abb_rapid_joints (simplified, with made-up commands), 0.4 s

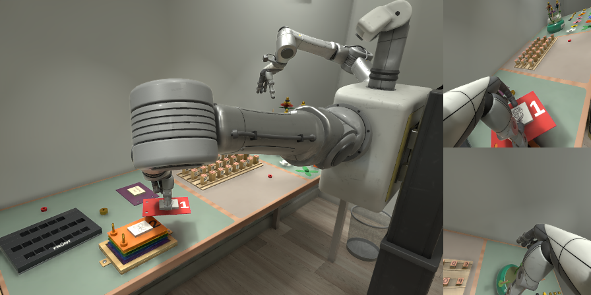R joints 86 77 -60 107 -109 94 -105, 602 -304 318, 0 0 -100, 87 -49 0, 104, tips 9 -10 133, 25 112 135, 7 113 135, -11 113 131. L joints 22 105 -46 138 81 -25 16, 446 367 99, -9 -12 -99, -82 57 1, 23, tips 15 -22 123, 18 -74 124, 7 -48 68, -11 -47 60. Torso joints 677. Base. Camera -161 834 569, 62 -70 -36, -73 -68 5
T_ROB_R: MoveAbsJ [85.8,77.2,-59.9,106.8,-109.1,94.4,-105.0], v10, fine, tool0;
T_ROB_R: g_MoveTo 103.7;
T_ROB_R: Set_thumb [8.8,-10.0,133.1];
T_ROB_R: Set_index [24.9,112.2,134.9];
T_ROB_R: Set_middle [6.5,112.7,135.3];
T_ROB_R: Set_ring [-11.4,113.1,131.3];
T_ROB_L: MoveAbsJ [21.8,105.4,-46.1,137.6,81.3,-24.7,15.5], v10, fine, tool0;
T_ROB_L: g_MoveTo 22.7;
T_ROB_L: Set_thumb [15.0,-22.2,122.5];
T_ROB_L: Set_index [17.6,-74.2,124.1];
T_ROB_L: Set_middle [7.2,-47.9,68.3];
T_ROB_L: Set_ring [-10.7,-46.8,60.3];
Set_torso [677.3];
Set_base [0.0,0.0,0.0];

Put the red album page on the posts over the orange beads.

T_ROB_L: MoveAbsJ [14.5,112.6,-48.9,136.7,51.8,-16.3,52.7], v150, fine, tool0;
T_ROB_L: g_MoveTo 7.6;
T_ROB_L: Set_thumb [16.0,-32.2,120.1];
T_ROB_L: Set_index [19.3,-64.6,120.8];
T_ROB_L: Set_middle [7.2,-48.0,68.3];
T_ROB_L: Set_ring [-10.6,-46.9,60.3];
Set_base [0.0,-0.1,0.0];
